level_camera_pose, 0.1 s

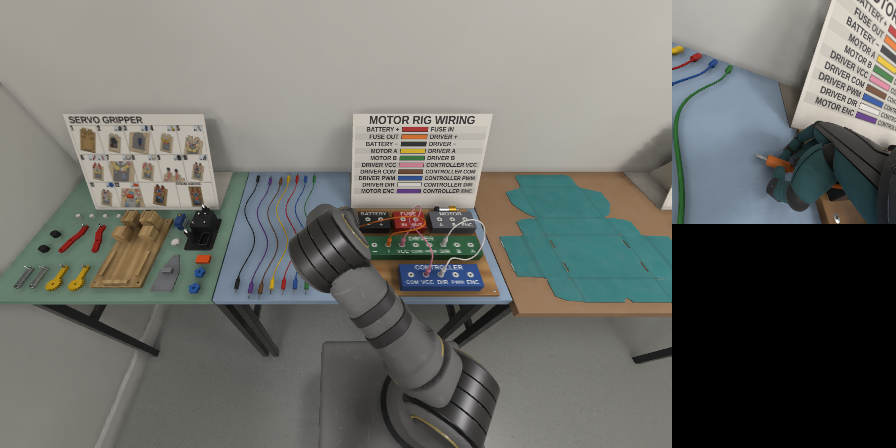R 20 698 541, -25 96 16, 53 0 85, 2, tips 15 27 90, 16 46 91, 5 36 59. Base. Head 0 52. Camera 702, 0 79 62, 100 0 0
R505675385475596516553500585002t500500500i500500500m500500500 B500500500 E500500

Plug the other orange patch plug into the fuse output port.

R505670385475596516554500584000t501510496i501491496m500500498
